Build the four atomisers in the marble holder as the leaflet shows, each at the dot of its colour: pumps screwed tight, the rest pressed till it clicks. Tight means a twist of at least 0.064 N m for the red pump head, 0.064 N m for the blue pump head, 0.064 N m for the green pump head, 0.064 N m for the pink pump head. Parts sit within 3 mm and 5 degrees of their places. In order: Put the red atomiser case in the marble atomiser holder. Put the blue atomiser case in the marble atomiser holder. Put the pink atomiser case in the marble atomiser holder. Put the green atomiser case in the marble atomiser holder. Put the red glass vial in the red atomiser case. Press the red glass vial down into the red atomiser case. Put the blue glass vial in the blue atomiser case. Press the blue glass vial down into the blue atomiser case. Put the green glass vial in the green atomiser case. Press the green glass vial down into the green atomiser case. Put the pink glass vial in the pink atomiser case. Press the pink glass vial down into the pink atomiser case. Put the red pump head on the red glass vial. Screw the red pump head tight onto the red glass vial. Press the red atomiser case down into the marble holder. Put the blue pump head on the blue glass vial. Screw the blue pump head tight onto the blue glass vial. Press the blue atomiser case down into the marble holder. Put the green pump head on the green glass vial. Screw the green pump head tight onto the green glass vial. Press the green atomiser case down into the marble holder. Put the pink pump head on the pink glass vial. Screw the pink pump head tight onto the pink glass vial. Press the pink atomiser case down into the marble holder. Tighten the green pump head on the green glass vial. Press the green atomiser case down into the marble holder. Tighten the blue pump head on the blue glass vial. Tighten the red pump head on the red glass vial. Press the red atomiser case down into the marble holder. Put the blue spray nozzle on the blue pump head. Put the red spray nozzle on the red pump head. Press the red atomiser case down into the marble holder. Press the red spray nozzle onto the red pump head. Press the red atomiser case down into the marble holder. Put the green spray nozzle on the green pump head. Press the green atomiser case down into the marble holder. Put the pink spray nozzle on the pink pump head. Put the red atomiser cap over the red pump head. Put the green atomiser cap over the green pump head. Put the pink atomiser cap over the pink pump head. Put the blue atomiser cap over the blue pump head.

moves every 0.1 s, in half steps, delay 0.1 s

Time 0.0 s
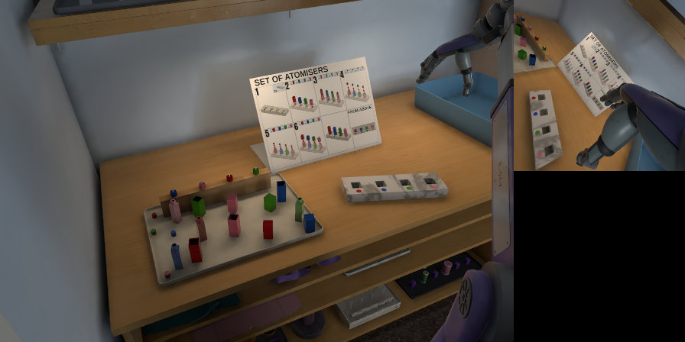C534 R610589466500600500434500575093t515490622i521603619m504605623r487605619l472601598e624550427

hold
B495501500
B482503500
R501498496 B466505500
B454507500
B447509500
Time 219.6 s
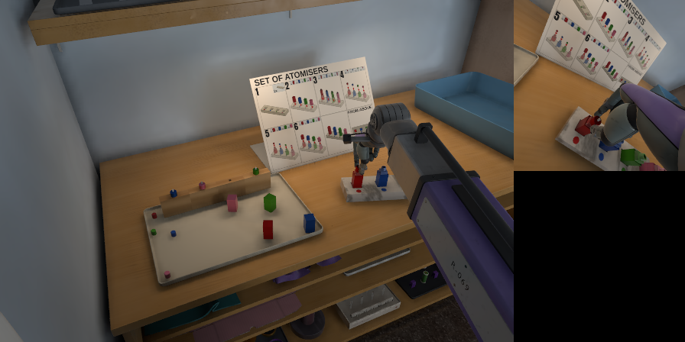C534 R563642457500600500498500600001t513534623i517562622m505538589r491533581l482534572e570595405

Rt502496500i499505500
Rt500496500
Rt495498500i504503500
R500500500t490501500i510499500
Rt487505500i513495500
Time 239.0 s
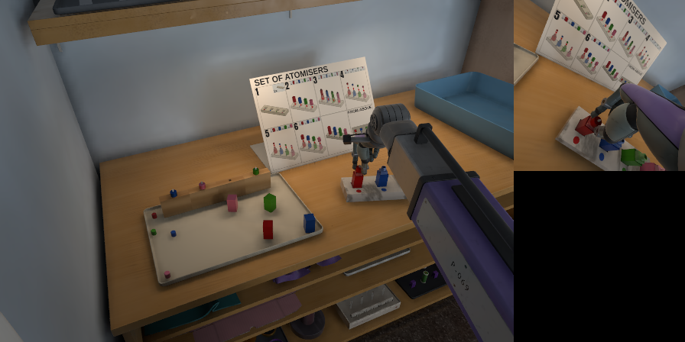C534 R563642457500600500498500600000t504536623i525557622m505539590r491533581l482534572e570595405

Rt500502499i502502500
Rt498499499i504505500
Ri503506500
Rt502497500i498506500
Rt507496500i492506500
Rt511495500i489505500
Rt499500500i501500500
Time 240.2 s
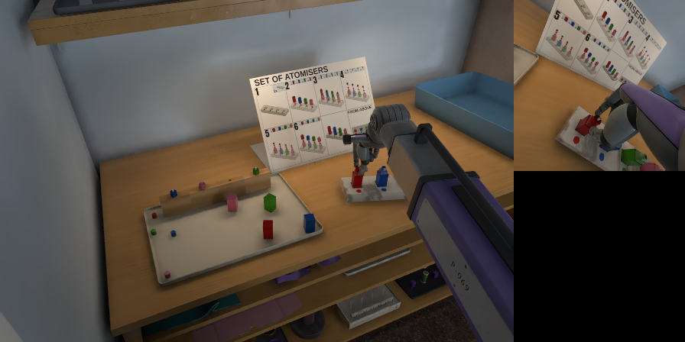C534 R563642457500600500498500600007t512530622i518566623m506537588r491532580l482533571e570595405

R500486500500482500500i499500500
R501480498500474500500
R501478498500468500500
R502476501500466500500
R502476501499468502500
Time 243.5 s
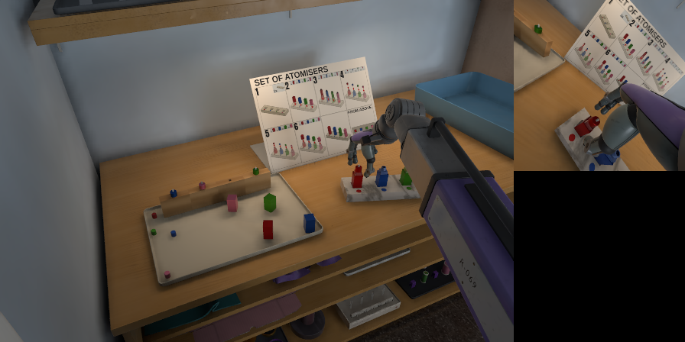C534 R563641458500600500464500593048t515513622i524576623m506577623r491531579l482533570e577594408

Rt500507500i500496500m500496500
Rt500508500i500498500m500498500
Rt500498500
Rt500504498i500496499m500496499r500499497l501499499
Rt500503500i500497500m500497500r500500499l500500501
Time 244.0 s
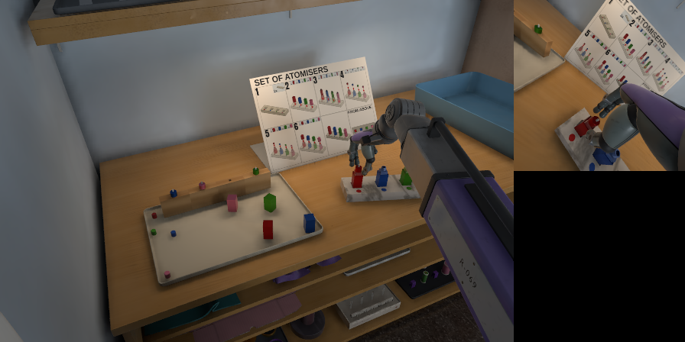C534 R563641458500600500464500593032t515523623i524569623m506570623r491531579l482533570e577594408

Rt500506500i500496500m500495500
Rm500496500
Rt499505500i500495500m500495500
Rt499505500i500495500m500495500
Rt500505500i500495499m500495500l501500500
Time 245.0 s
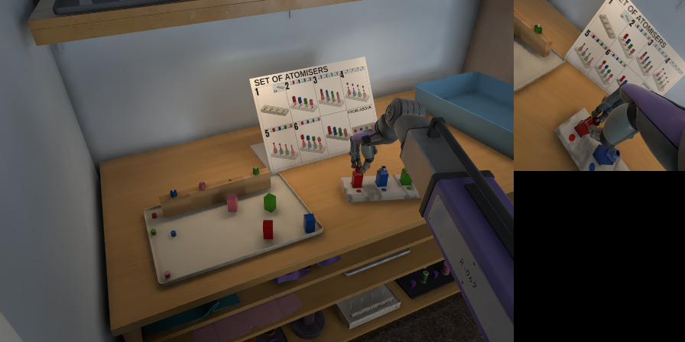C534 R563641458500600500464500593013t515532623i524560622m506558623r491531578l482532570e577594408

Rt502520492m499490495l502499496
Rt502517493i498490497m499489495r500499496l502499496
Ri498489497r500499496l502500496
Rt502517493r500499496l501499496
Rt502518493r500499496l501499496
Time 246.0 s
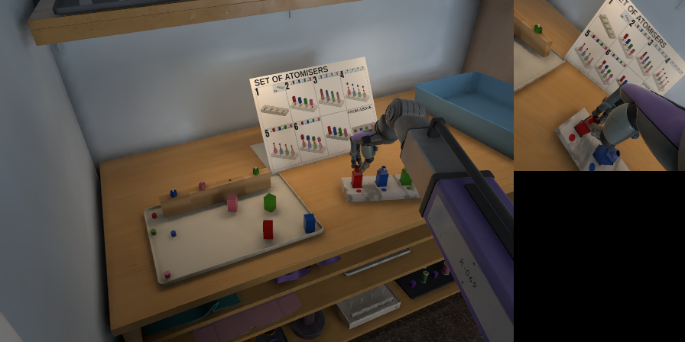C534 R563641458500600500464500593008t515535621i523561623m505556622r492529569l484530559e577594408

R500498500500524500500t502521491r500500496l500501499
R500498500501530498500m500489495l500501499
R501498498501536498500t504522491r500500497
R499498498500540500500
R498498499500542500500
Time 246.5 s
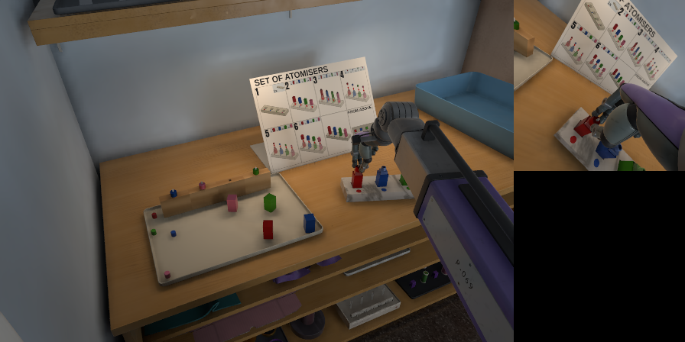C534 R563641458500600500484500599008t513535621i523560622m506556622r492528565l483531556e573594406

R500498500500542500500
R500498500501542498500
R501498498501536498500t507521491i499491497m500491495r500501498
R501498498500524500500t507520492m500494497
R501498498500512500500t508519492
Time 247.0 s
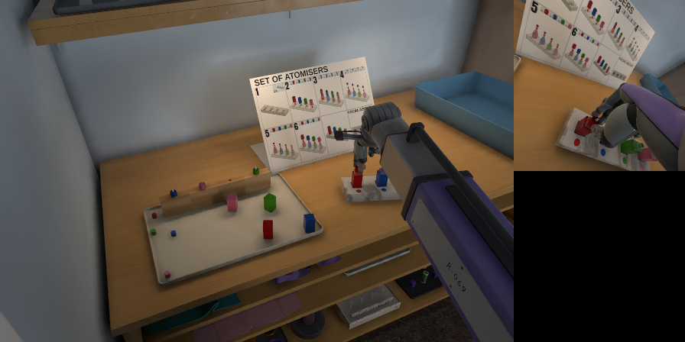C534 R563641458500600500518500598006t511535621i524559622m506554622r492528565l483531556e565594404

R500498500500508500500t508512496i498495499m500497499
R500498500501506498500
R500498500500506500500t508513495i498494498m500496498
R501498498500506500500t508515494i498492498m500495497
Rt507516493i498490497m499494497
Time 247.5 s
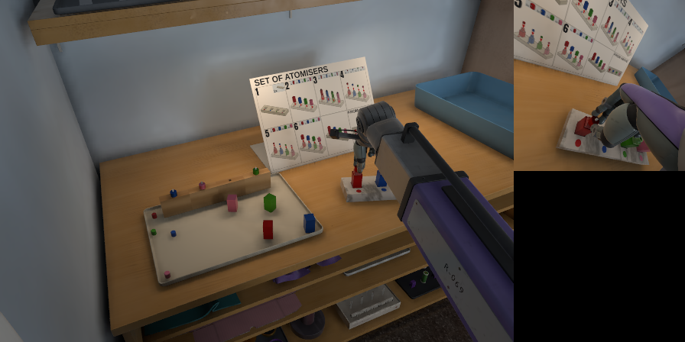C534 R563641458500600501525499597008t513535622i524561623m506555622r492529564l483531556e563594405

Rt508522490i497486496m499492496
Rt506518492
Rt505509497i498487497m500501500
Rt503504499i499492498m500503501
Rt501502499i499497499m500501500r500500499
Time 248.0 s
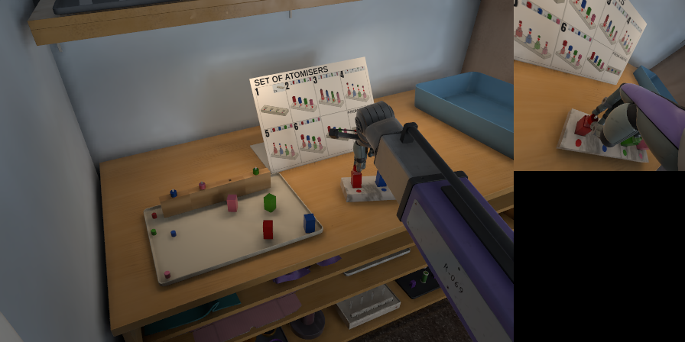C534 R563641458500600501527499596002t515538621i524562623m505548619r492529564l483531556e563594405

Rt500502499i500501500m500499500r500500501l500500501
Rt500502499i500502500r499500500l500500499
Rt501501499i500502500m500501500r500500499l500500499
Ri500501500r500500499l501500500
Rt501498499i500503500m500503500l500500501
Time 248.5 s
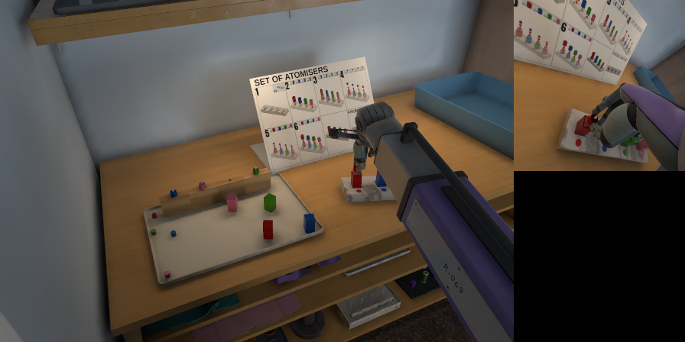C534 R563641458500600501527499596006t514536621i524565623m505549619r492529565l483531555e563594405

Rt501493500i500506500m500510501r500500503l500500502
Rt500490501i500506500m500515503r500501507l500500508
Rt500493501i500503500m501514503r500501505l500500510
Rt500496501i500499500m501510502l499501510
Rr499501503l499501505
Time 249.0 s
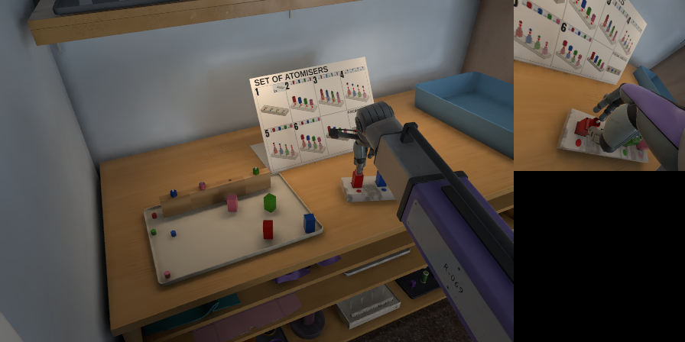C534 R563641458500600501527499596023t515528621i524571623m505561621r492529569l483531560e563594405

Rm500503501r499501503l500501504
Rr499501503
Rr500501503l501501502
Rr500501503l501501502
hold
Rr500500502
R500500500500496500500l500500501
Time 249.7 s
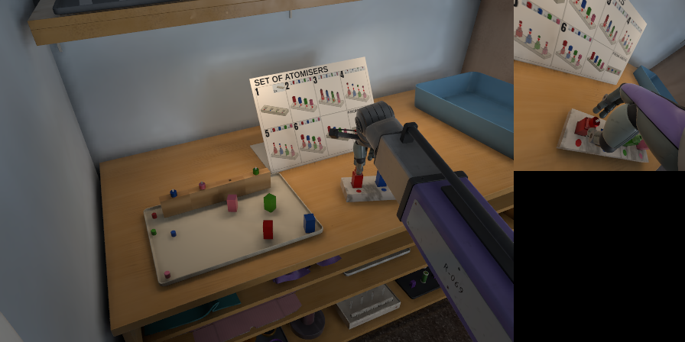C534 R563641458500600501527499596028t515526622i524569623m506569623r491532577l482533569e563594405

R501500498500488500500
R501500498500480500500
R501498498500472500500l501500501
R501498498500466500500
R501498498500462500500
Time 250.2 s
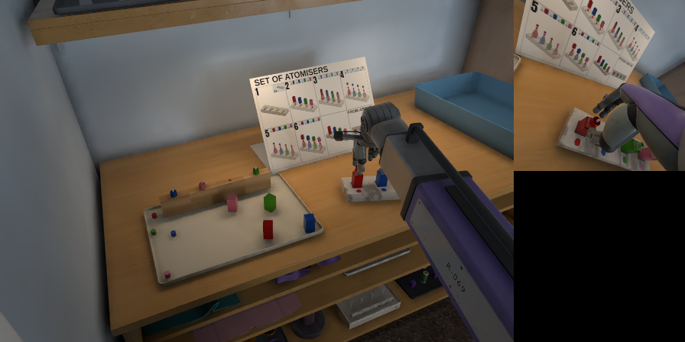C534 R563641457500600500513500599028t515526622i524569623m506569623r492531578l482532570e565594404

R501498498500462500500
R502498499499462502500
R502498499499462502500
R502500499499462502500
R500500500500466500500
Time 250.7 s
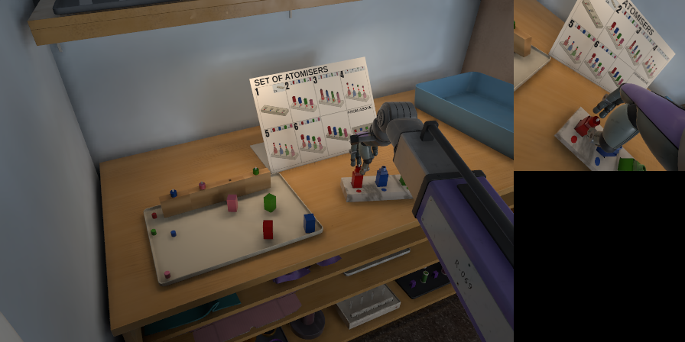C534 R563641457500600500480500598028t515526622i524569623m506569623r492531578l482532570e573594405

R500498500500472500500
R501498498500482500500
hold
hold
hold
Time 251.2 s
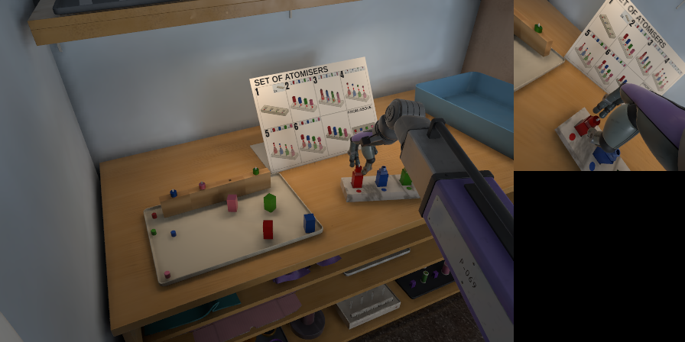C534 R563641457500600500464500593028t515526622i524569623m506569623r492531578l482532570e577594408

R500498500t500502500i500496500m500497500
R500498500500498500500t500504500i500495500m500495500
Ri500494500m500495500
Rt500504500i500494499m500495500
Rt500503500i500495499m500495500
Rt500503500i500496499m500495500
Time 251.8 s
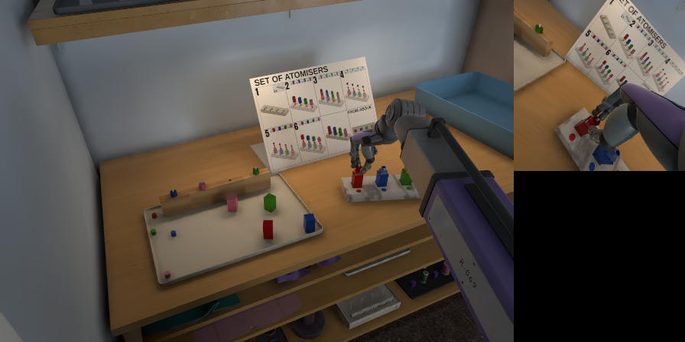C534 R563641457500600500463500593018t515530622i524562623m506564623r492531578l482532570e577594408

Rt500504500i500499500m500495500
Ri499503501m500496500
Rt501508498i499499500m500496498r500500498l500500499
Rt502518493i498493498m500491495r500499496l501499497
Rt502520491i498491497m499490494l502499496
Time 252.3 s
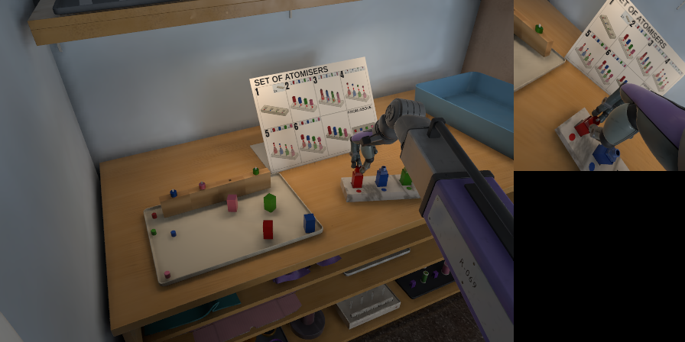C534 R563641457500600500463500593011t515534622i524561623m506559623r492531578l482532570e577594408

Rt501516493i499493498r500499496l502499496
Rt501518492i499490497m499488495r500499496l502499496
Rt501517493i498488497m500489496r500499496l501499496
Rt501517493r500499496l501499496
Rt501518493r500499496l501499496
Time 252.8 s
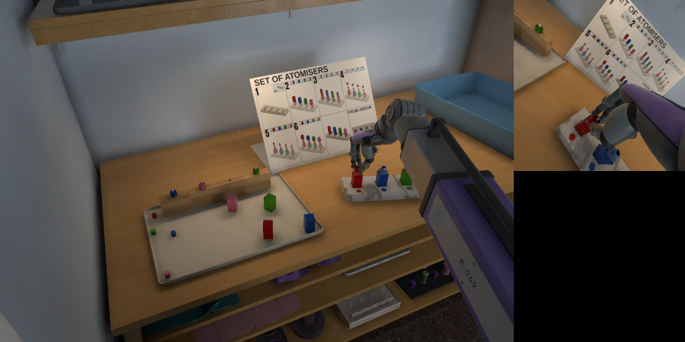C534 R563641457500600500463500593008t516536621i524561623m506556622r492530572l484530563e577594408

Rt501519492i498487496r500499496l501500497
Rt501520491r500499496
R501498498500504500500t501521491r500499496l500501499
R501498498500508500500m500490495r500499496l500501499
R501498498500516500500t502522490r500500496l500501499
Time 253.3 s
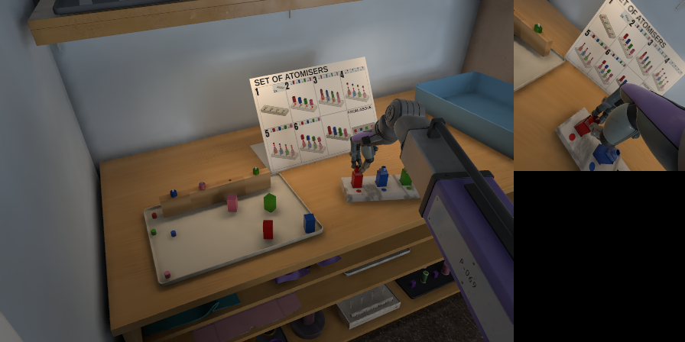C534 R563641457500600500465500594008t515535621i524560622m506556622r492528567l484530559e577594408

R500498500500524500500t502523490m499489495l500501499
R500498500500530500500t502523489i497487496
R501498498500536500500
R499498498500540500500t503523489m500488494r500501498
R499498498500542500500
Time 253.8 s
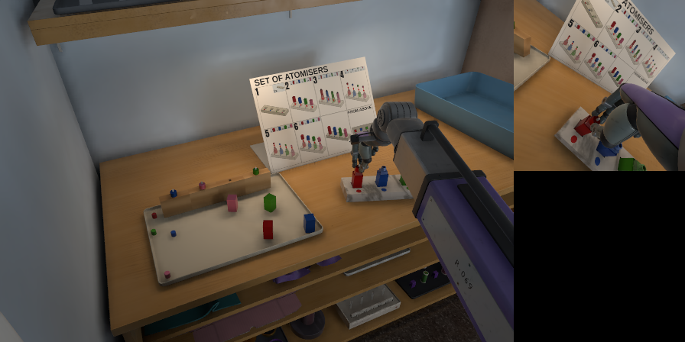C534 R563641457500600500487500599007t513536621i524560622m505557623r492528565l483531557e573594406

R500498500500540500500t506524489i498487496m500487493
R500498500500536500500
R500500500501530498500
R501498498501524498500t508524489i496486496
R500498500500516500500t508521490m502490495
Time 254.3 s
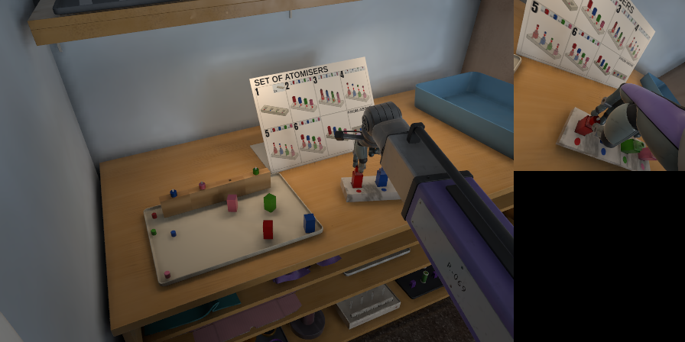C534 R563641457500600500515500599005t511537621i525559622m504555622r492529564l483531557e566594404

Rt508519491i496488496m502491495
Rt509518492i497489497m501492496
Rt507516493m499496498r499500498
Rt507518492i498488496m499495498
Rt506516494i498490497m500496498r500500499
Rt502506498i499496499m500498499
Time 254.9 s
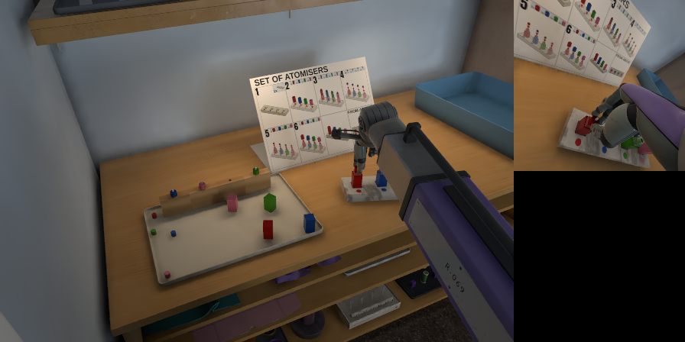C534 R563641457499600500522500598006t513536621i524561623m506554621r492529564l483531556e564594405

Rt500499500i500499500m501500500r501500500
Rt500499500i499500500
Rt500499500m500501500
Rt500499500i499500500r499500500
Rt500498500i500502501m500503500
Rt501494500i500507500m500510500r499500503l500500502
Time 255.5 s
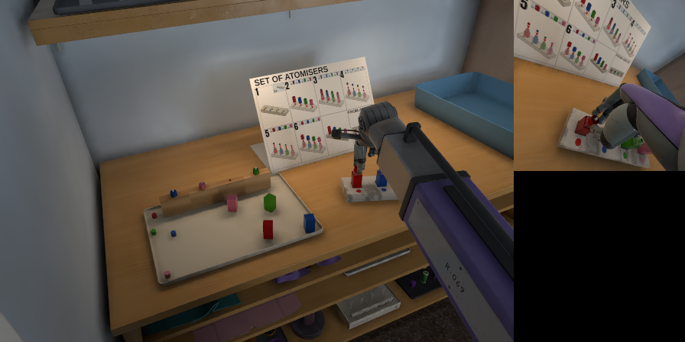C534 R563641457500600500522500598010t513534621i523562623m506555622r493529564l483531557e564594405

Rt502491500i500511499m500515500r499501507l500500508
Rt502489501i500512500m500515501r499501505l500500506
Ri500506500l500501508
Ri500502500r500501503l499501505
Rr500501503l499501504
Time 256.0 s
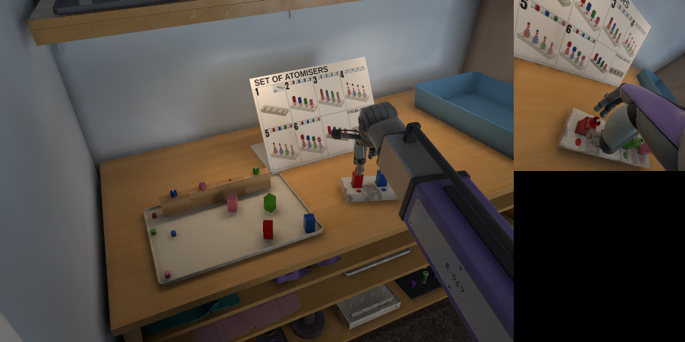C534 R563641457500600500522500598034t515524622i523574623m506571622r492530571l483531563e564594405

Rm500501500r500501503
R501500498r500501503l500501502
R501502498500492500500
R501506498498484499500r500500503l501500504
R500514500501474498500
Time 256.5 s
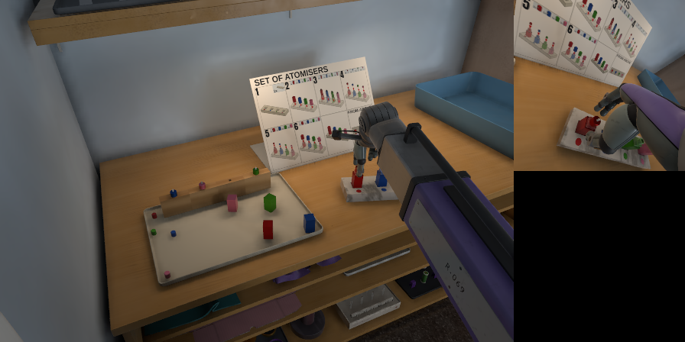C534 R563642457500600500519500598039t515521622i523574623m506574623r492531576l481533568e564594404

R500522500501470498500l500500501
R500528500500474500500l500500501
R500528500500482500500
R500518500
hold
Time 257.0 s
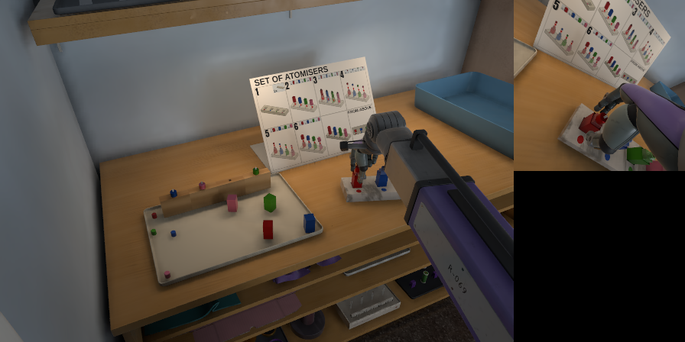C534 R563647457501600500501500600039t515521622i523574623m506574623r492531579l482532571e568599405

hold
Rt500502500i500499500m500499500
Rt500506500i500495500m500495500
hold
Rt500505500i500495500m500495500
Rt500505500i500495500m500495500
R500500500t500505500i500495500m500495500
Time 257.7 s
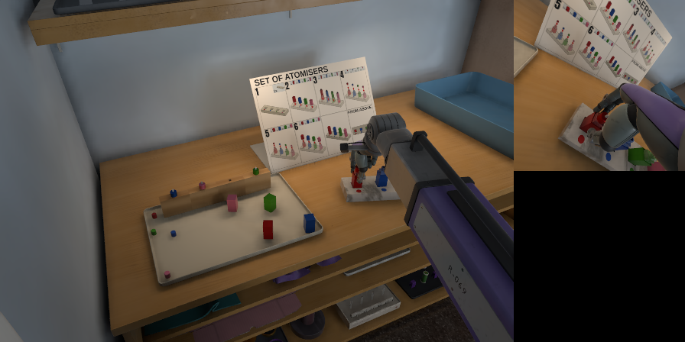C534 R563648457501600500500500600028t515526622i523569623m506569623r492531579l482532571e569600405

Rt500505500i500495500m500495500
Rt500500499i500495500m500499500
Rt500505498i500498499m500498499r500500499
Rt501515495i499494499m500494498r500499497l501500497
Rt503524491i499490497m499490496r500499496l502499496
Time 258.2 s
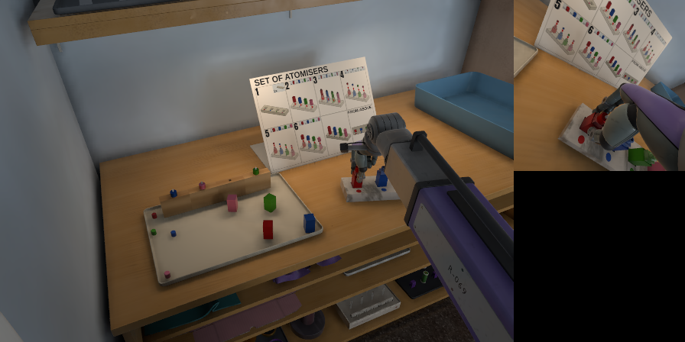C534 R563648458501600500500500600022t515528622i524564623m506565623r492531579l482532571e569600405

R501498498t503525490i498488497m499488495r500499496
Ri498487497m499487495r500499496l502499496
Rr500499496l501499496
Rt503523491r500499496l501499496
Rr500499496l501499496
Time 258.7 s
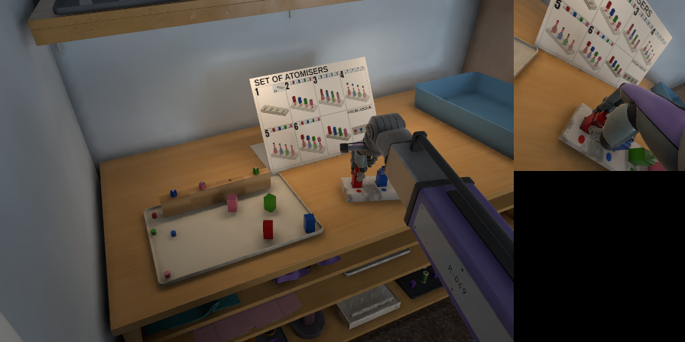C534 R563648458501600500500500600019t515531622i523564623m506565623r492530574l483531565e569600405

Rm500488495r500499496l501500497
Rt503524490r500499496l501500497
Rr500499496
R499496498502502499500
R499494498r500500496l500501499
hold
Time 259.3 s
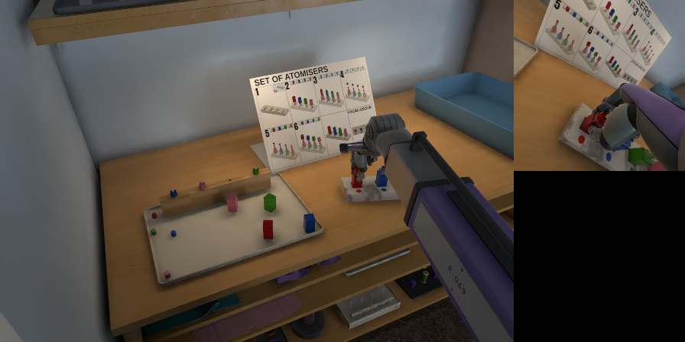C534 R563648458501600500500500600019t515530622i523563623m506564623r492528568l484530559e568600405

hold
Rr500500497l500501499
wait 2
R501500498
R501502498
R501504498
R501504498
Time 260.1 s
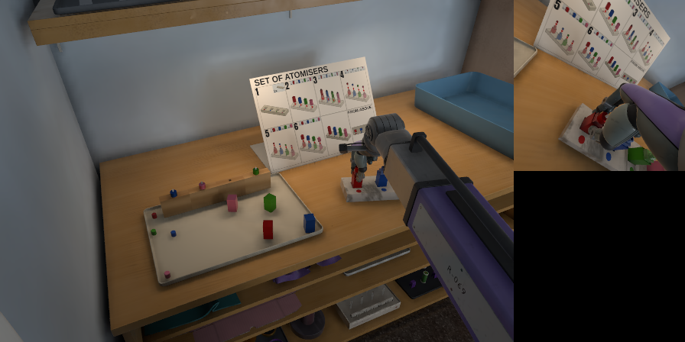C534 R563648457501600501501499600019t515530622i523563623m506564623r492528564l483531556e568600404

R501504498
R501506498
R500508500
R500510500
R501514498
R501516498
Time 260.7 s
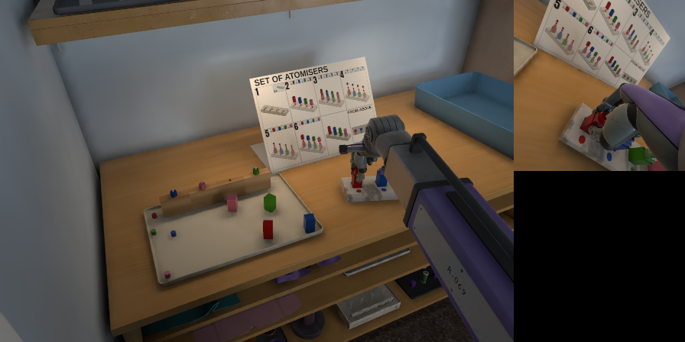C534 R563648457501600501501499600018t515530622i523563623m506564623r492528564l483531556e568601404

R501516498
R501518498
R500500500
hold
hold
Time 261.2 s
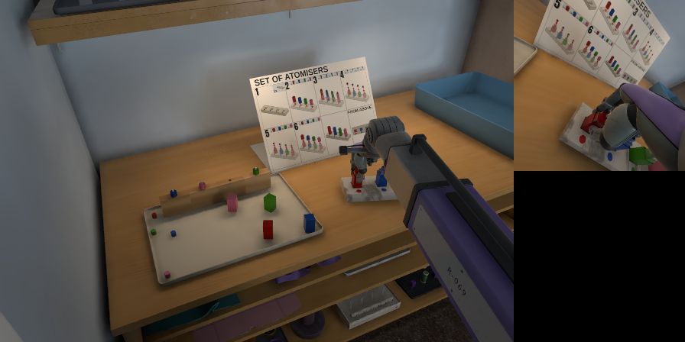C534 R563649457501600501501499600018t515531621i523564623m506564622r492528564l483531556e568601404

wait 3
R501502498t502514496i499493499m500494498
Rt500501500i500499500m500499500r500500499
Rt500499500i500501500m500501500r500500499
Rr499500500
Rt500499500i500501500m500501500r499500500
Rr501500500
Rt500496500i500504500m500504500r501500500
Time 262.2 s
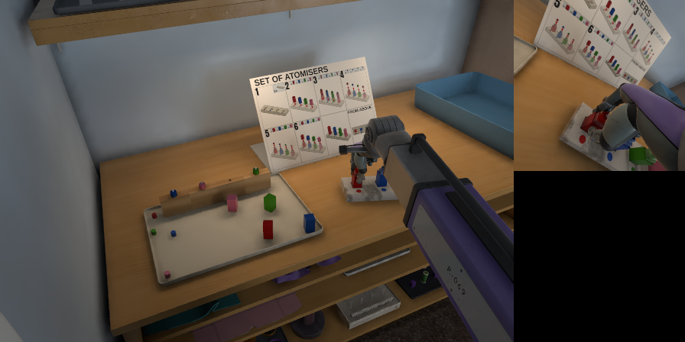C534 R563649457501600501501499600022t515529622i523565623m507566623r492528564l483531556e568601404

Rt500493500i500513500m500509500r500500503l499501504
Rt500494500i500509499m500507500r499502507l499500505
Ri500503499m500503500r499502507l500500507
Rr499502508l500500510
Rr499501507
R501492498l500500505
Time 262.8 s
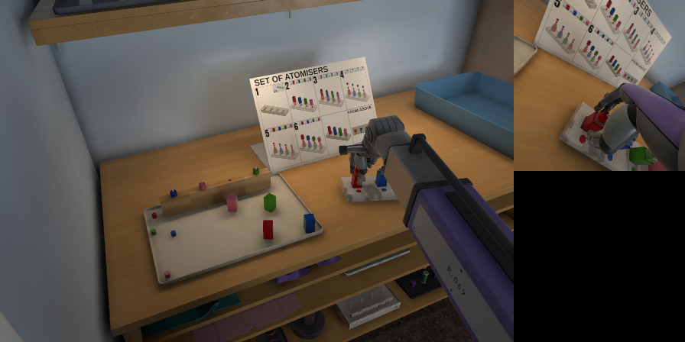C534 R563649457501600501501499600037t514522622i523574623m507574623r492530573l483531564e568601404

R501478498r500501502l500501502
R501460498l500501502
R500446500l500501502
R500444500
R500452500
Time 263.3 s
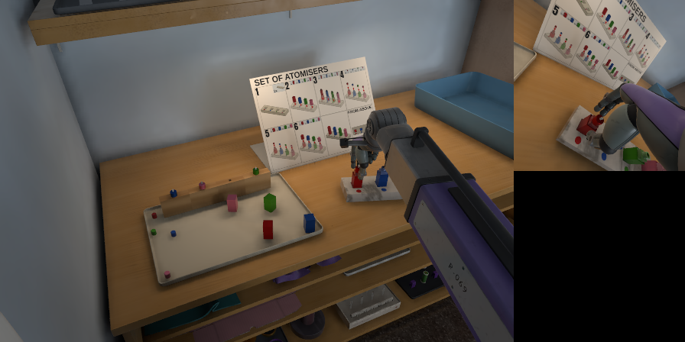C534 R563643457501600501501499600037t514522622i523573623m507573623r491531578l482532570e568596404

R501466498
hold
hold
hold
hold
hold
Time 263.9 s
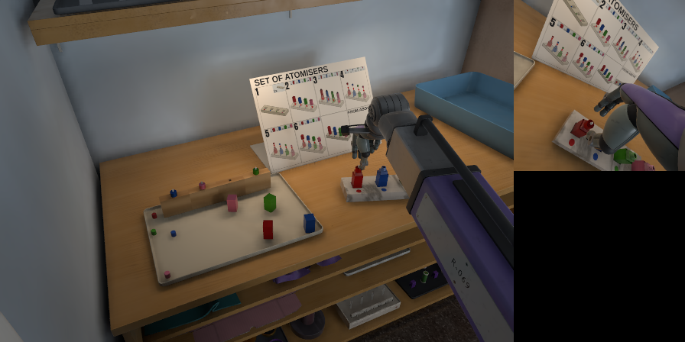C534 R563636457501600501501499600037t514522622i523573623m507573623r492532578l482532570e568590404

Ri500501500
Rt500494501i499508500m499493497
Rt500483502i496519499m498483491
Rt501475501i496525497m499470475
Rt501475499i495522496m501471470
Rt500483498i495513496m501484479
Rm501493490
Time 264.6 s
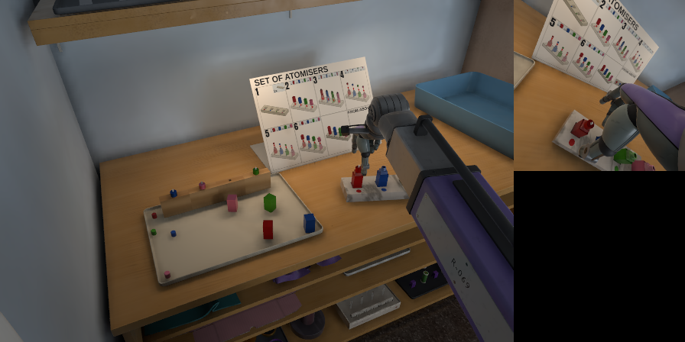C534 R563636457501600501501499600060t515495623i518600620m506541596r492532578l482532570e568590404

Rm500497493
Rt500499500
R496492499t501503500i500497501
R484478497t501507500i500494502
R459468496t500510500i500491503
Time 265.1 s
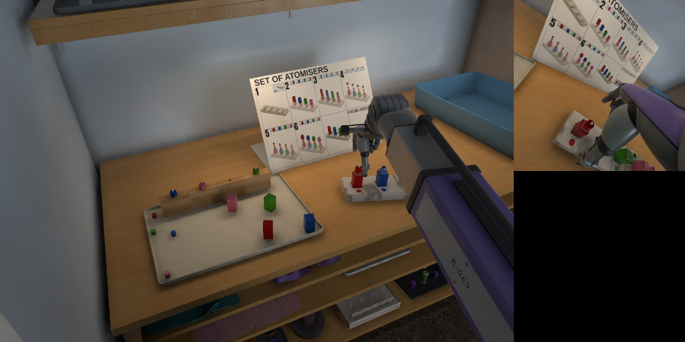C534 R562635457501600501501499600063t515492622i515602619m506536587r492532578l482532570e568590404

R429466494t500511500i500490503
R403472490t500511500i500490502
R389482488t500511500i500490502
R385490487499498502500t500510500i500489501
R385494487t500508500i500491501
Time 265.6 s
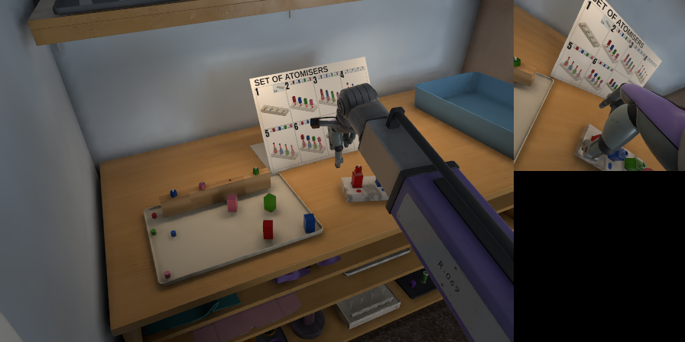C534 R542629455502600501501499600039t515508622i516587623m506536587r492532578l482532570e553584403

R385496487t500506500i499490500
R383498488t500504500i499490500
R384500489t500504500i500491500
R384498489t500506500i500494500
R385498487t500508500i500496500
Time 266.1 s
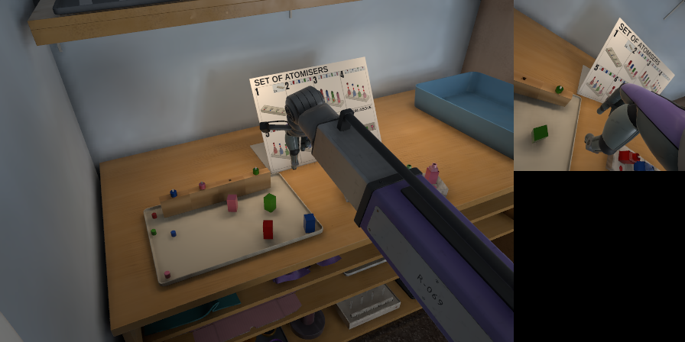C534 R514629452501600501500499600023t515517622i515572623m506536587r492532578l482532570e530584402

R385498487499498502500t500508500
R385500487t500500499i500495499
R384498489t500506498i501489498m500499497r500499497l500500499
R385498487t500502500i500501500m501500500r500500499l500500501
R387498488m500500501
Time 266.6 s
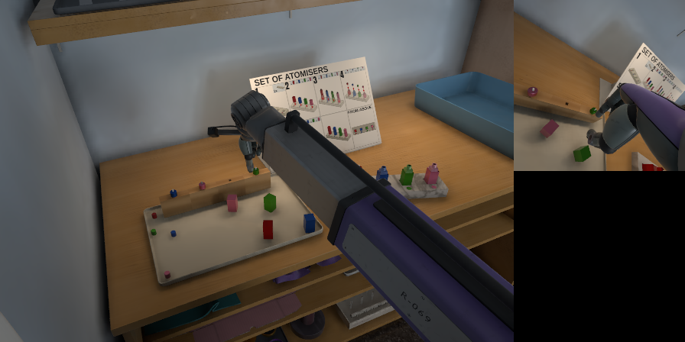C534 R486629449501600500499500600010t515525621i516563622m506536585r492531577l482532569e506583400

R385500487499498502500i499506501r500500501
R387502488
R387506488
R385512487
R391518489
